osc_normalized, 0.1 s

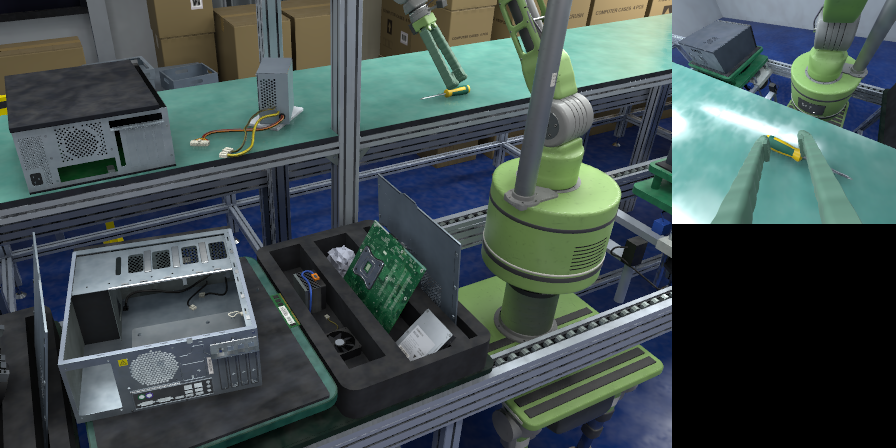R 505 26 1187, -50 -33 -80, -56 83 1, 56. Camera -1045 1199 1846, 76 -37 -53, -44 -90 0

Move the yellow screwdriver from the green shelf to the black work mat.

[-0.001, 0.006, -0.002, -0.018, 0.026, 0.110, 0.20]
